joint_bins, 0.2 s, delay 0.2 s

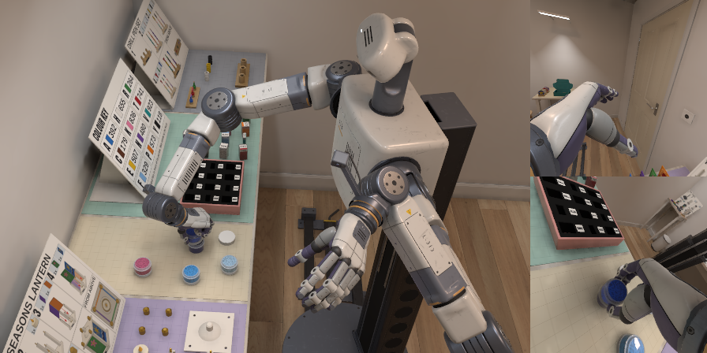R joints 73 14 -104 63 99 -101 -155, 495 -130 855, 0 -1 -100, -90 -43 0, 40, tips 14 18 124, 24 75 125, 6 71 124, -10 44 56, -22 41 51. L joints -33 85 88 143 46 -109 104, 373 466 1403, 81 18 -56, -10 -90 -43, 96, tips 15 12 123, 21 -106 124, 4 -106 125, -13 -107 122, -28 -104 102. Torso joints 777. Base. Camera 574 1041 2192, -17 -71 -69, -98 20 3

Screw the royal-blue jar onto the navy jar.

121 148 140 139 146 157 185 68 128 128 128 128 128 128 128 128 128 128 128 128 128 128 128 128 129 128 128 128 128 128 255 128 128 128 128 128 128 128 128 128 128 128 128 128 128 128 128 128 128 128
